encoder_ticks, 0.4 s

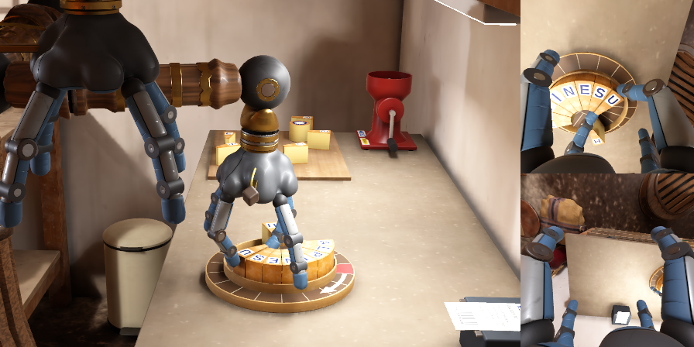R joints 38 107 -84 83 106 -98 -43, 757 -201 310, 0 0 -100, 0 100 0, 195, tips 0 -110 179, 109 0 179, 0 109 179, -109 0 179. L joints -56 85 91 107 -89 -92 29, 641 188 67, -8 2 -100, -18 -98 0, 55, tips 0 37 179, 116 0 177, 0 -37 179, -115 0 177. Torso joints 267. Base. Camera 1370 -680 573, -60 73 -31, 77 64 1
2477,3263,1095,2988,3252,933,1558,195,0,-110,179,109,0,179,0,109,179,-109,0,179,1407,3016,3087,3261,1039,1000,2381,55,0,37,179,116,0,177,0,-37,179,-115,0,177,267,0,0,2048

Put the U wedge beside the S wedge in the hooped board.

2477,3263,1095,2988,3253,933,1558,195,0,-110,179,109,0,179,0,109,179,-109,0,179,1406,3014,3089,3262,1043,1002,2381,43,0,33,177,115,0,177,0,-32,177,-115,0,177,267,0,0,2048
